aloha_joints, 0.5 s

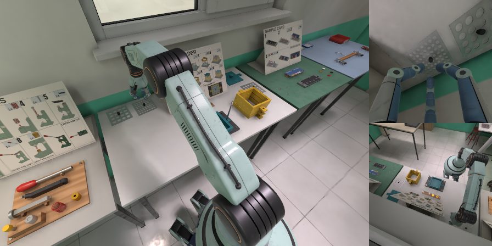R joints 18 44 56 3 62 -26, 626 -207 86, 12 -5 -99, 98 13 11, 27, tips 0 -22 147, 19 11 147, -19 11 147. Torso joints 186. Base. Camera 27 150 631, 41 -50 -77, -77 -63 0
[0.314, 0.769, 0.976, 0.056, 1.091, -0.460, 0.19, 0.000, -0.022, 0.147, 0.019, 0.011, 0.147, -0.019, 0.011, 0.147, 0.186, 0.000, 0.000, 0.000]

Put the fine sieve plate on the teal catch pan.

[0.312, 0.809, 0.944, 0.053, 1.072, -0.468, 0.20, 0.000, -0.022, 0.147, 0.019, 0.011, 0.147, -0.019, 0.011, 0.147, 0.186, 0.000, 0.000, 0.000]
